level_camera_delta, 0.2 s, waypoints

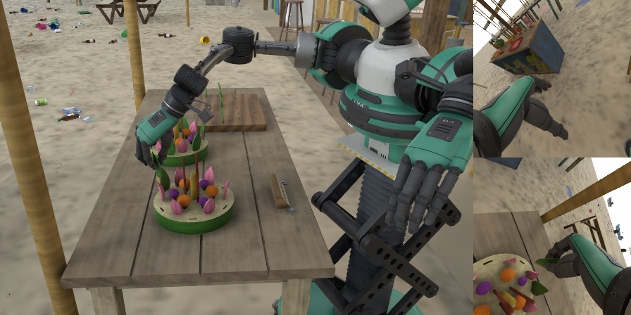R -197 458 882, -8 96 27, -83 9 -55, 3, tips 15 39 125, 24 57 126, 6 57 125, -10 42 59, -21 41 53. L 265 331 506, 1 100 0, 72 0 69, 96, tips 15 12 123, 21 -106 124, 4 -106 125, -13 -107 122, -28 -104 102. Base. Camera 612, 0 45 89, 100 0 0

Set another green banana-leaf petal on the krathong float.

R500539499499500500498t501506498i499496499m500497499r500500500l500500500 L500500500 B500500500
